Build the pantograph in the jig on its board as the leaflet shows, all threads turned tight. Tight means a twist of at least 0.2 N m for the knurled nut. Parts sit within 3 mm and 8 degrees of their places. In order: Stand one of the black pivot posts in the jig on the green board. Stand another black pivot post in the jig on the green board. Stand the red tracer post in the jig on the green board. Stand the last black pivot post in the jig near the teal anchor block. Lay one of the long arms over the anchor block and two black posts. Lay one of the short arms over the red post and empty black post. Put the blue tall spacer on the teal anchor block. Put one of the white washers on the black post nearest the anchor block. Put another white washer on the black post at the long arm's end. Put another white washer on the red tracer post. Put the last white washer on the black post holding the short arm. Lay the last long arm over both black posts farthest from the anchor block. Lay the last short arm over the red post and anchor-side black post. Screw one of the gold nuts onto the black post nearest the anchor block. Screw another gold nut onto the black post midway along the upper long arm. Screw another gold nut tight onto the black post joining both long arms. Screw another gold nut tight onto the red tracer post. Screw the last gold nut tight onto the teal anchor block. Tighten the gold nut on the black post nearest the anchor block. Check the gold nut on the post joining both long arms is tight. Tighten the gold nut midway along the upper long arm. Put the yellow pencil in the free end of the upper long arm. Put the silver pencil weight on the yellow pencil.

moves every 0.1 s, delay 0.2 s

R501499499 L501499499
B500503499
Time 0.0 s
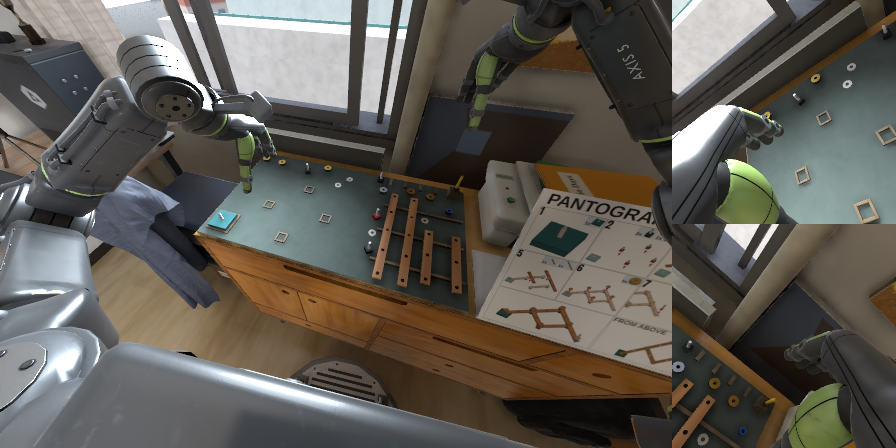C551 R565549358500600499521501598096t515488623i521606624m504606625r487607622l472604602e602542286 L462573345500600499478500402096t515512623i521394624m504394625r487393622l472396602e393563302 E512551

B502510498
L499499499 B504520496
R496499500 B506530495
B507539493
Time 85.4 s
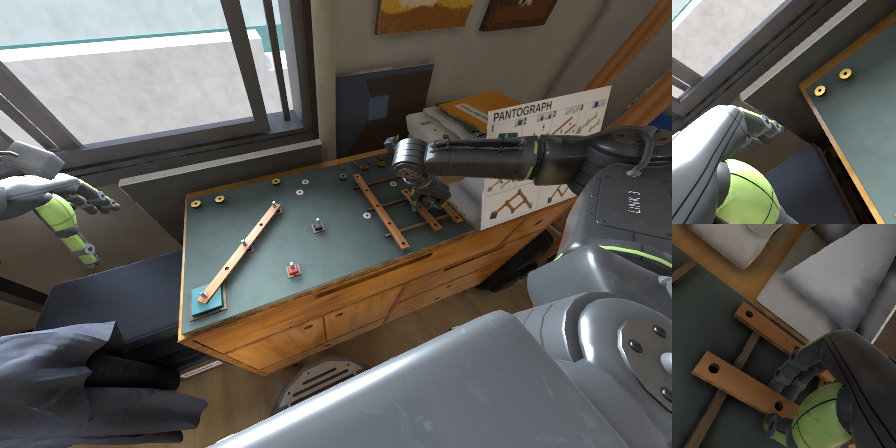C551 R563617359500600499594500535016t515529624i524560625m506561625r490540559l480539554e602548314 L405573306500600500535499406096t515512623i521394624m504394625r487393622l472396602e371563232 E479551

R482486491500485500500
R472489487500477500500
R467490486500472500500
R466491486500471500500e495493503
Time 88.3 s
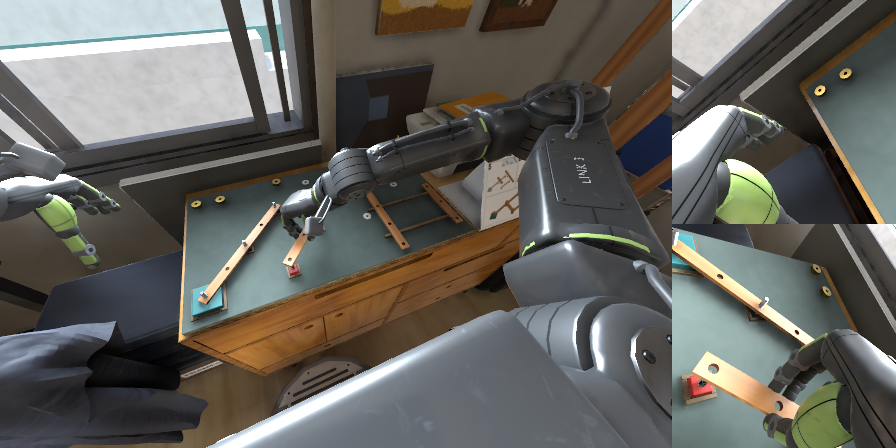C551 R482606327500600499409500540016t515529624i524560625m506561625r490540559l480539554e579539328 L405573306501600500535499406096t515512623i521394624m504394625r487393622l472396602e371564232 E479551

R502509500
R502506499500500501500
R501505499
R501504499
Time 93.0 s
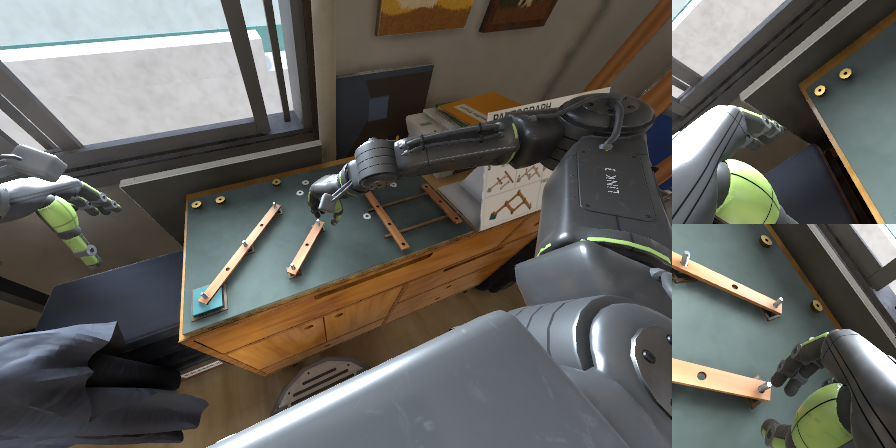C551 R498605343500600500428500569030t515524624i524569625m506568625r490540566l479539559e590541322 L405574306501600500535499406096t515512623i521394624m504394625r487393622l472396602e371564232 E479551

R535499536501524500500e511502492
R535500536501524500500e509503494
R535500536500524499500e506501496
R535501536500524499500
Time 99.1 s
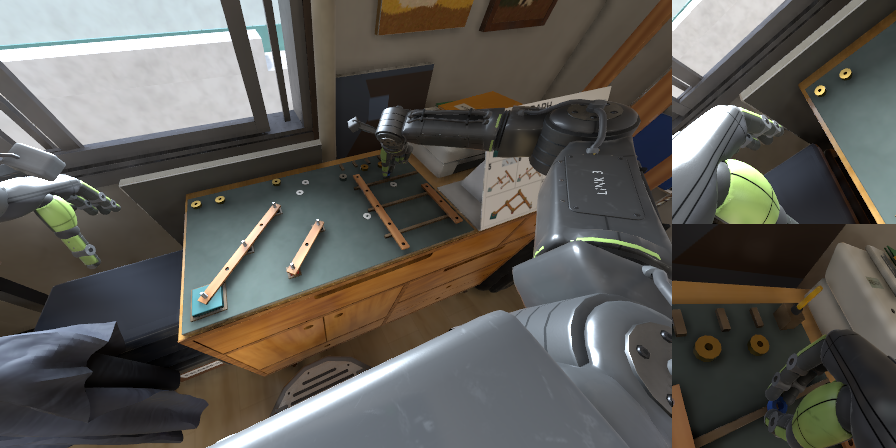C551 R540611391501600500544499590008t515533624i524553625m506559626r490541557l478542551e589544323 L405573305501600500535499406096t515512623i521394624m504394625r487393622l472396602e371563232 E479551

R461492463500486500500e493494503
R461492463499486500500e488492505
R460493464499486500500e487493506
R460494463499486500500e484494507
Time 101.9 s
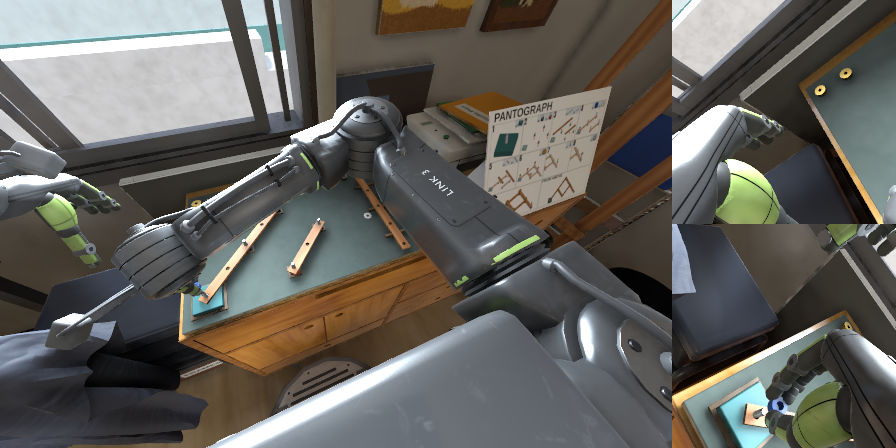C551 R432603295501600500423500564008t514533624i524554625m506558626r490543556l478542551e513543324 L406573306501600500535499406096t515512623i521394624m504394625r487393622l472396602e372563232 E479551

R501507499501500501500e498514500
R501514499502499501500e498525501 Le500500499
R502514499502499501500e498522500
R502511500e499518499
R501509500e498517498
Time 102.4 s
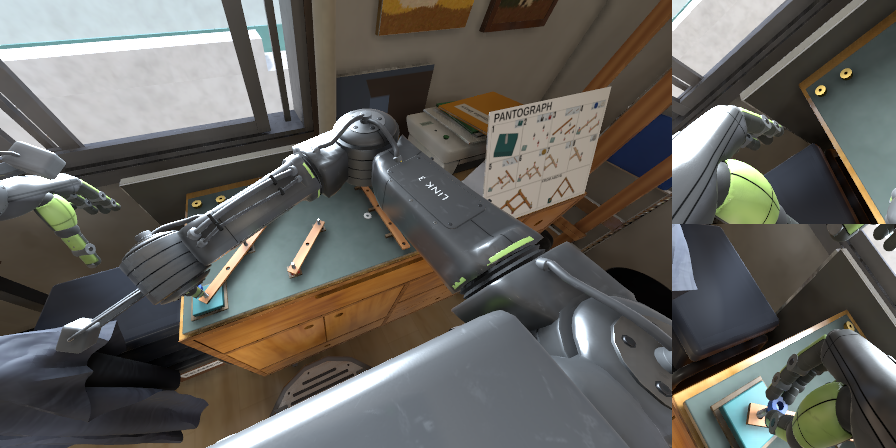C551 R432606295500600501422499563008t514533624i524554625m506558626r490543556l478542551e513549324 L406573306501600500535499406096t515512623i521394624m504394625r487393622l472396602e372564232 E479551

R501508500e500516499
R501509499e500514499
R501508499e499513498
R501504500i500498500e500509499
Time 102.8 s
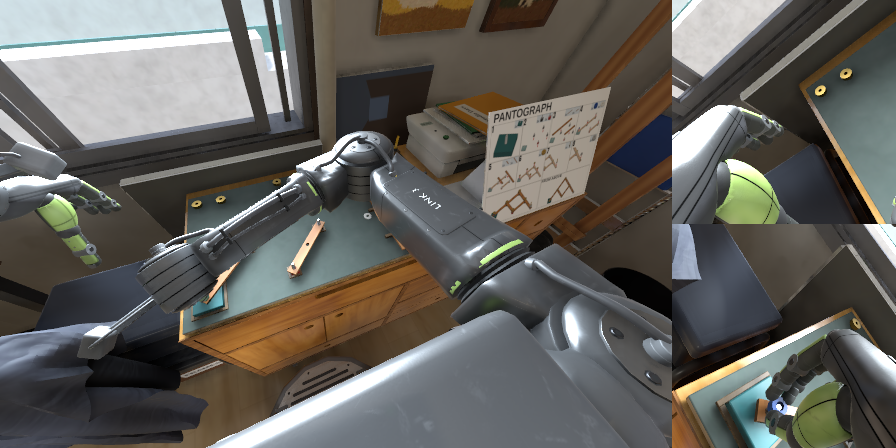C551 R432611295499600502422498563008t514533624i524553625m506558625r490543556l478542551e513556324 L406573306501600500535500406096t515512623i521394624m504394625r487393622l472396602e372564232 E479551

hold
hold
hold
hold
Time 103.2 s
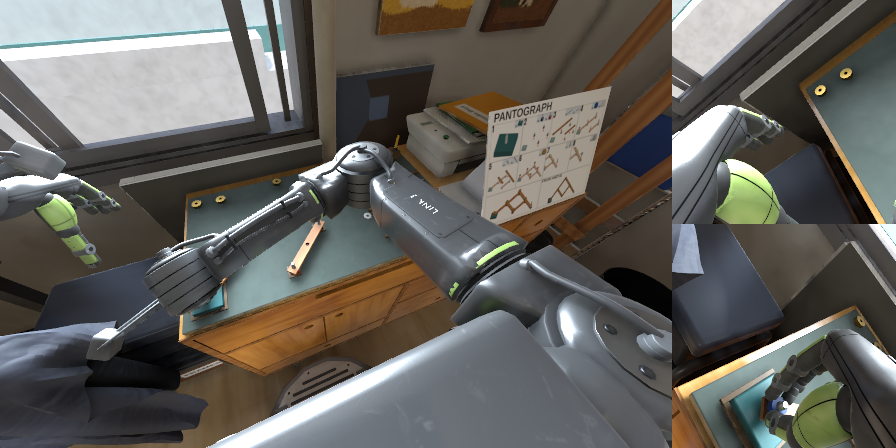C551 R432613295499600502422498563008t514533624i524553626m506558625r490543556l478542551e513560324 L406573306501600500535499406096t515512623i521394624m504394625r487393622l472396602e372564232 E479551

hold
Rt500506499i500499500m500496498
Rt500501500i500501500m500499500
Rt500498500i500502500m500502500
Rt500496500i500505500m500504500
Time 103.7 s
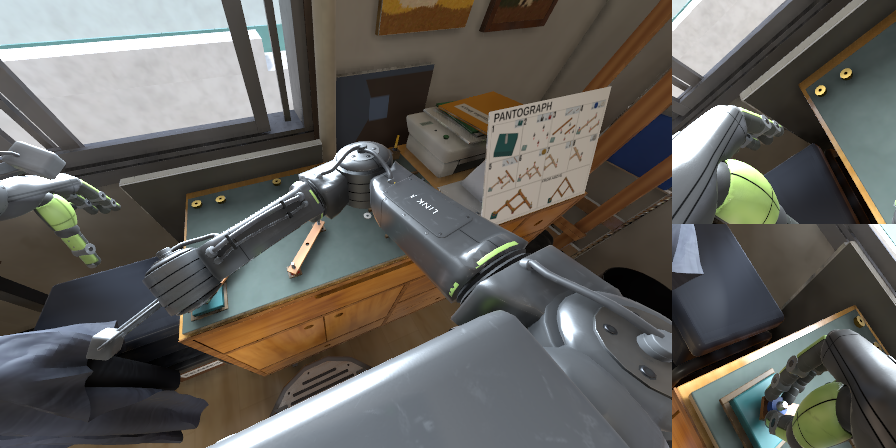C551 R432613295499600502422498563008t514532624i524553626m506558625r490543556l478542551e513560324 L406573306501600500535499406096t515512623i521394624m504394625r487393622l472396602e372564232 E479551

Rt500492500i500511500m500509500r500499502l500499501
Rt501492500i499514500r500499504l500499503
Rt501498500i499510500m500504500l500499503
Rt501502500i500504500r500499507l501498506
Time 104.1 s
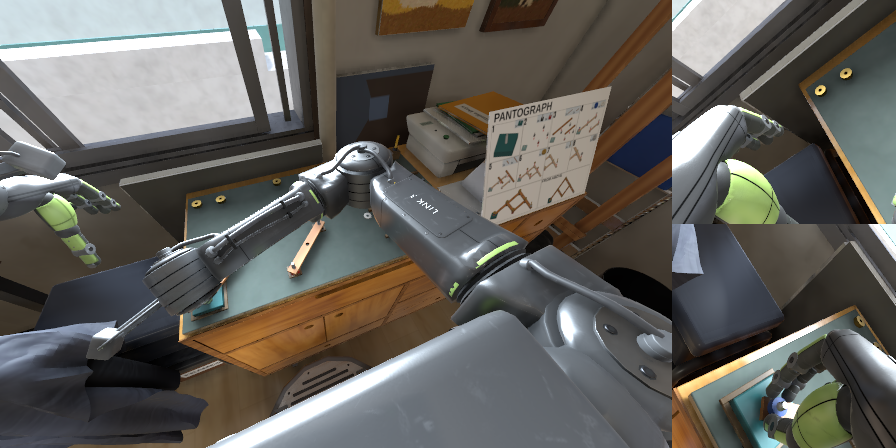C551 R432613295499600502422498563018t514528625i524558626m506563626r490542556l478542551e513560324 L406573306501600500535499406096t515512623i521394624m504394625r487393622l472396602e372564232 E479551

Rr500499505
Ri500499500r500499505l500500503
Rr500500502l500500502
hold
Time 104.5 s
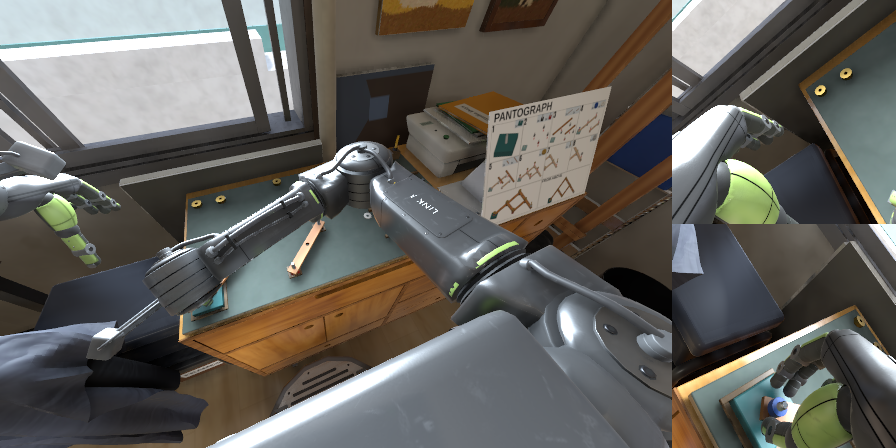C551 R432613295499600502422498563026t515526625i524567626m506567626r490541564l479539557e513560324 L406573306501600500535499406096t515512623i521394624m504394625r487393622l472396602e372564232 E479551

Rr500500501
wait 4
R502499500
hold
R502499499
hold
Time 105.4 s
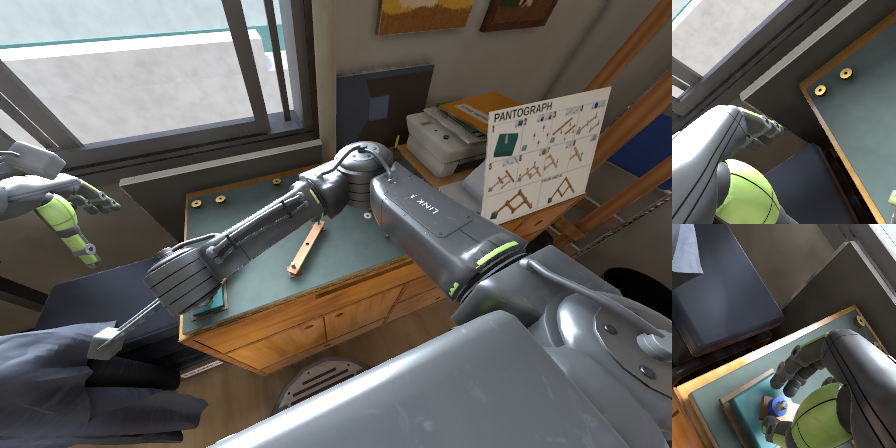C551 R432613295499600502422498563025t515527625i524567626m506567626r490540566l478539559e513560324 L406573306501600500535499406096t515512623i521394624m504394625r487393622l472396602e372564232 E479551

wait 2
Rt500496500i500506501m500496497
Rt500484502i498519502m499484486
Rt500471501i496529501m499479469
Rt500467498i493531497m500481460
Rt500476496i494521496m500493467
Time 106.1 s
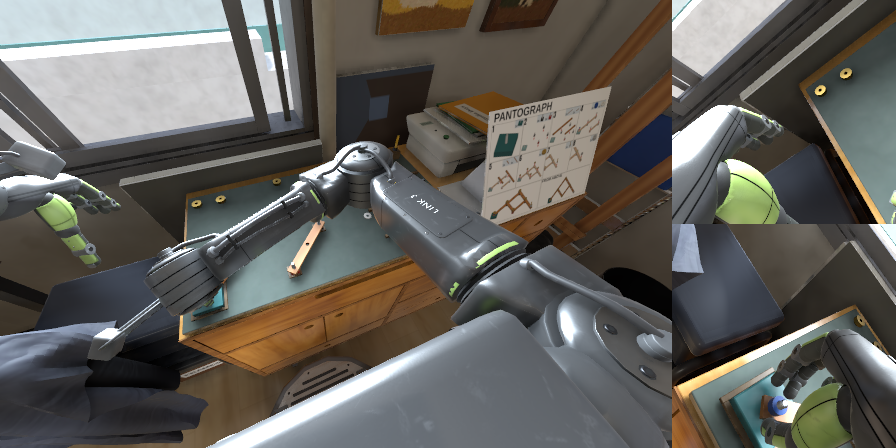C551 R432613295499600502422498563031t515522625i523574627m506561621r490540566l478539559e513560324 L406573306501600500535499406096t515512623i521394624m504394625r487393622l472396602e372564232 E479551

Ri495510497m501498483
Rm501499493
Rm501499495
Rm500500496
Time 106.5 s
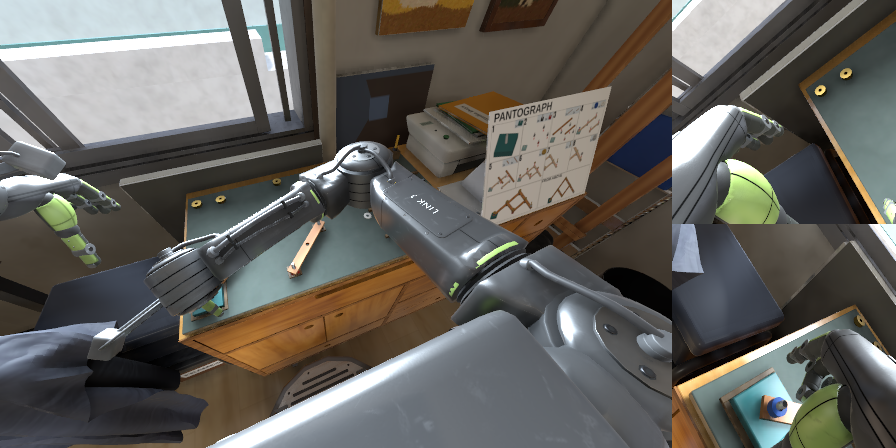C551 R432613295499600502422498563070t515489623i516605624m506544579r490540566l478539559e513560324 L406573306501600500535499406096t515512623i521394624m504394625r487393622l472396602e372564232 E479551

R502499502t500513502i500494502
R507497511t500517500i500488502
R513495523t500516497i500488501
R518494534499500500500t500512490i500490497
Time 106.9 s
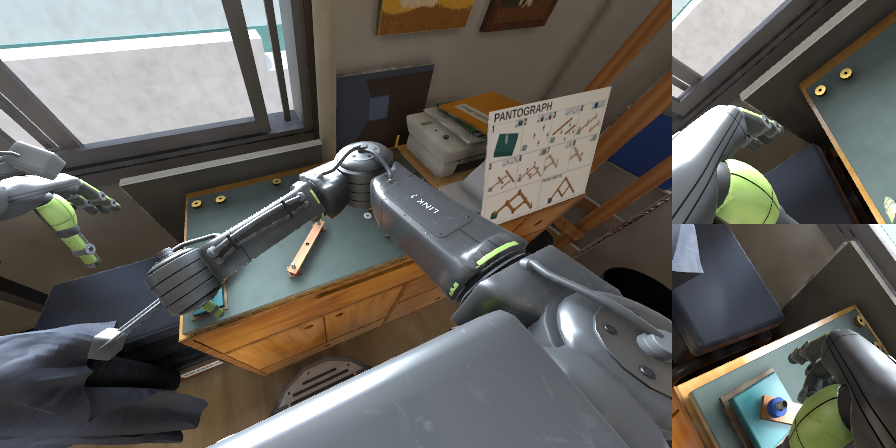C551 R432613295499600502422498563068t515490623i515604624m506543574r490540566l478539559e514560324 L406573306501600500535499406096t515512623i521394624m504394625r487393622l472396602e372564232 E479551

R521494541498501499500t501512484i500491491
R522493544498500500500t501510486i501487482
R522494545499500500500t501512491i501489485e538492511
R523494544t500503497i501490491
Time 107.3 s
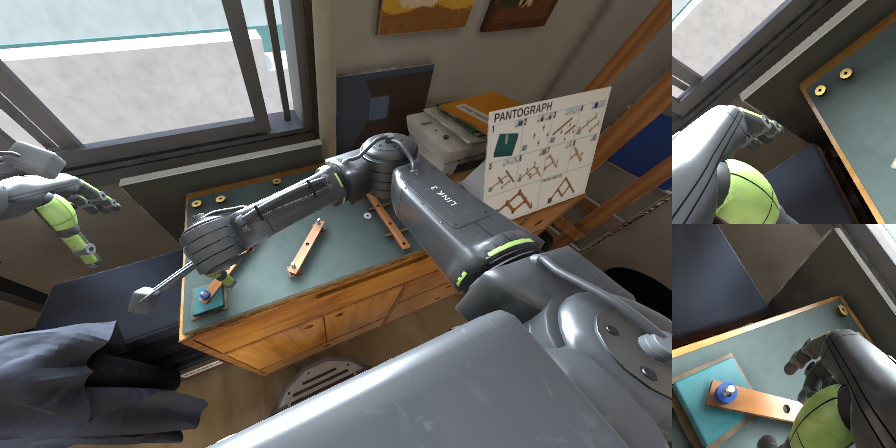C551 R439611309500600501423499563039t516511615i515587623m506543574r490540566l478539559e526558330 L406573306501600500535499406096t515512623i521394624m504394625r487393622l472396602e372564232 E479551

R523495544500500500500t500505499i500497498
R523496544t500502500i500497500
R523496545i500498499m500500499r500500499
R522497544t501502500i501497500m500501500r500499500
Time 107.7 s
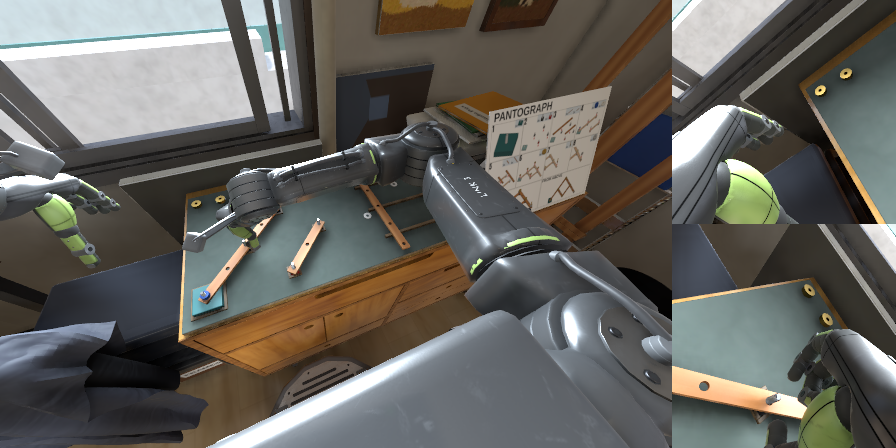C551 R448609328500600500423500563024t516520607i516574608m506543574r490540566l478539559e542556333 L406573306501600500535499406096t515512623i521394624m504394625r487393622l472396602e372564232 E479551

R522498544t500499499i500498499m500501500r500500499e522496500
R523500544t500502499i501495499m500500498r500500498l501500499
R523501544t500500499i500499500m500499500r500501500l501500500
R522506544t500503500i500497500m500499499r500500499l500500499
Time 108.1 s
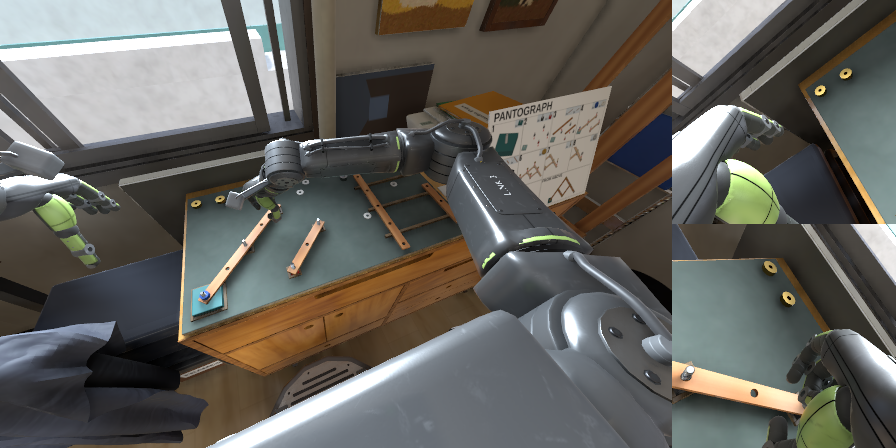C551 R458609348500600500422500563020t517522606i517572607m506544574r490540566l478539559e554555333 L406573305501600500535499406096t515512623i521394624m504394625r487393622l472396602e371564232 E479551

R522509543t500500501i499502501m500500502r500500501l500500501
R522511543
R520510539
R514512527
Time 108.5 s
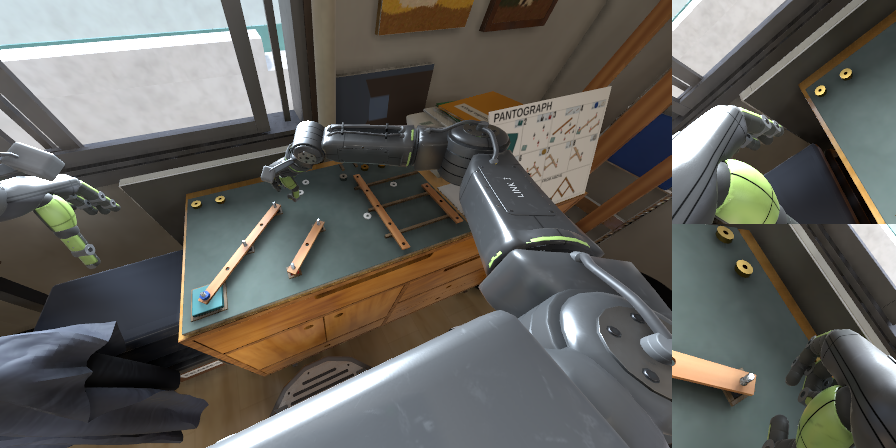C551 R467612367500600499422500563017t517524606i517569607m506543573r490540565l479539559e560557333 L406573305501600500535499406096t515512623i521394624m504394625r487393622l472396602e371564232 E479551

R508511514
R503506504
R501501500
hold
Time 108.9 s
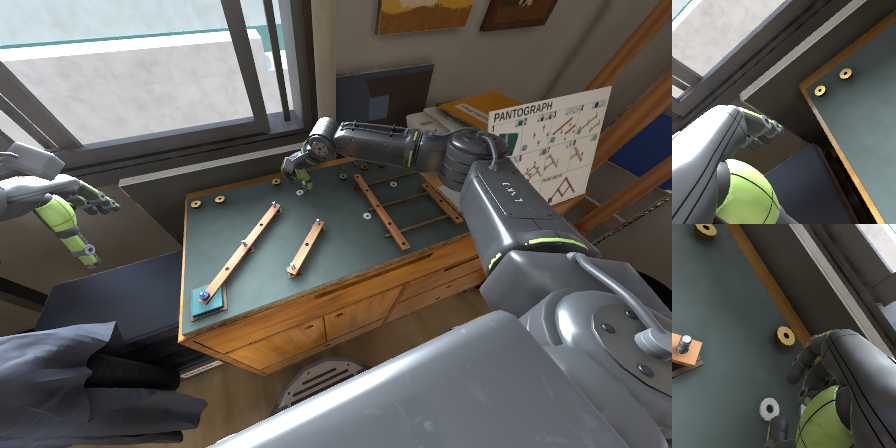C551 R474617380500600500423500563019t516523607i517571608m506544575r490540566l479539559e561560332 L406573305501600500535499406096t515512623i521394624m504394625r487393622l472396602e371564232 E479551

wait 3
R500499499
Re497497501
hold
hold
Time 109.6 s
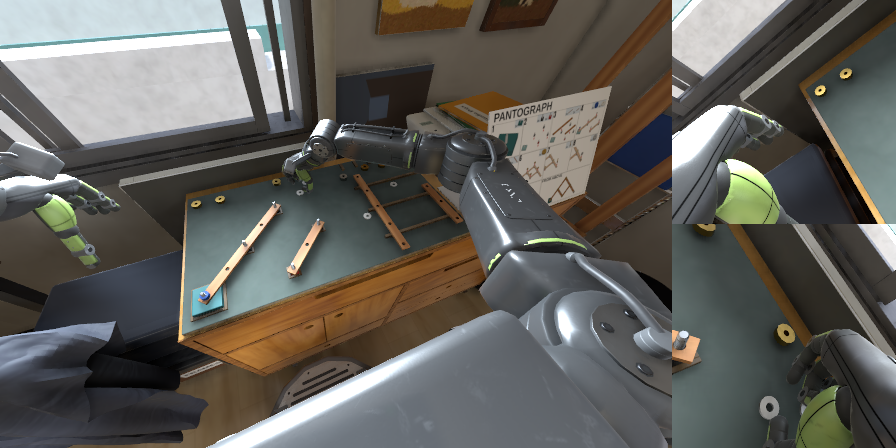C551 R474618380500600500423500563019t516523607i517571608m506544575r490540566l479539559e561560332 L406573305501600500535499406096t515512623i521394624m504394625r487393622l472396602e371564232 E479551

R501499499
hold
R501503499
R501510499
R501513499
